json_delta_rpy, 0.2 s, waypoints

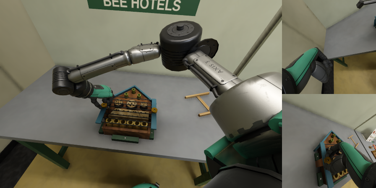R 489 -69 110, 1 1 -100, 32 -95 -1, 19, tips 13 26 124, 25 59 125, 6 62 125, -10 43 56, -22 41 51. L 409 336 272, 0 1 -100, -99 16 0, 0, tips 22 -44 80, 17 -48 125, 6 -43 74, -10 -41 66, -22 -39 60. Base. Head -28 39. Camera 116 -41 510, 62 -37 -69, -47 -88 4

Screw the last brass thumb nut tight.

{"right": {"position": {"x": -0.9, "y": 2.4, "z": -0.5}, "rotation": {"roll": -0.1, "pitch": 0.6, "yaw": -17.0}, "grip": 0.22, "thumb": {"thumb_x": 1.0, "thumb_y": -1.6, "thumb_z": 0.0}, "index": {"index_x": 0.5, "index_y": 1.4, "index_z": 0.0}, "middle": {"middle_x": 0.0, "middle_y": 1.0, "middle_z": 0.0}, "ring": {"ring_x": -0.1, "ring_y": -0.6, "ring_z": -0.1}, "little": {"little_x": 0.4, "little_y": 0.0, "little_z": -0.1}}, "left": {"position": {"x": 0.1, "y": 0.3, "z": 0.2}, "rotation": {"roll": -0.1, "pitch": 0.0, "yaw": 0.0}, "thumb": {"thumb_x": 0.3, "thumb_y": -0.3, "thumb_z": 0.3}, "index": {"index_x": 0.0, "index_y": 0.3, "index_z": 0.3}, "middle": {"middle_x": -0.4, "middle_y": -0.1, "middle_z": 0.7}, "ring": {"ring_x": 0.1, "ring_y": 0.0, "ring_z": 0.3}, "little": {"little_x": 0.2, "little_y": 0.4, "little_z": 0.6}}, "base": {"forward": 0.0, "left": 0.1, "turn_left": 0.0}, "head": {"pan": 0.1, "tilt": 0.0}}
